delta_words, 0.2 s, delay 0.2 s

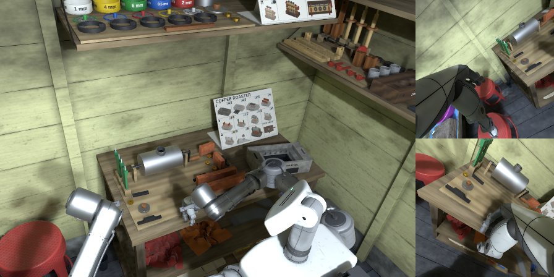R -3 1117 971, 6 99 -13, -41 14 90, 23, tips 15 32 134, 25 71 136, 6 70 135, -11 43 72. L -322 882 729, 0 100 0, 48 0 -88, 104, tips 9 10 133, 25 -112 135, 7 -113 135, -11 -113 131. Base. Camera 1202, 4 58 82, 100 -7 0

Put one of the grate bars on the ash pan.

R right 0 open 1t500500500i500500500m500500500r500500500 L right 0 B581575500
